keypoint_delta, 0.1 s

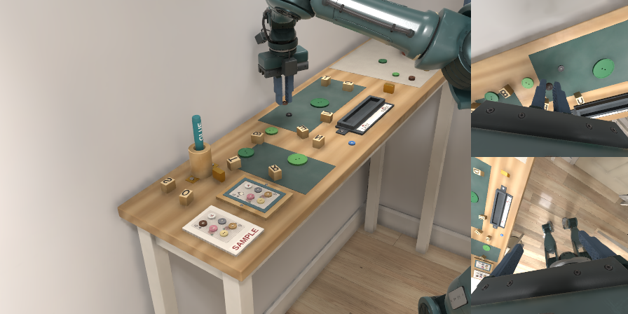R 527 330 1087, 0 100 0, 100 0 2, 110. L 86 562 1159, 1 100 1, 94 -1 35, 15. Base. Camera 1508, -3 53 85, 100 6 0

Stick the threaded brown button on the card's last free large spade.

R500500500 L484501456494500502508500495 B500500500
